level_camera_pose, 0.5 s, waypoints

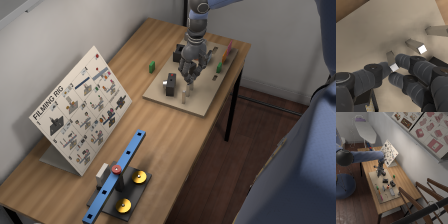R 106 1070 1201, -4 100 -9, -86 -8 -50, 0, tips 0 -12 176, 15 14 179, -15 5 176. Base. Camera 1156, 0 73 68, 100 0 0
R527767550496600491414492450000t500500500i500500500m500500500 B500500500

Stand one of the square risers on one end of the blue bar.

R526764550t500509496i500489496m500499500
